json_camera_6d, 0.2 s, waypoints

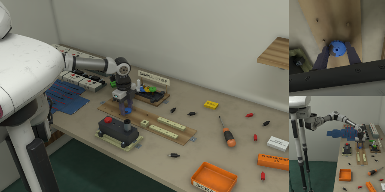R -81 64 1504, 7 84 53, 60 -46 65, 42. Camera 892, -6 -84 -55
{"arm": {"position": [-0.081, 0.064, 1.504], "rotation": [-0.796, -0.277, 0.537, 0.601, -0.460, 0.653], "gripper": 0.042}}

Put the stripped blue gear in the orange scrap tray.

{"arm": {"position": [-0.081, 0.064, 1.504], "rotation": [-0.797, -0.277, 0.537, 0.601, -0.461, 0.653], "gripper": 0.034}}
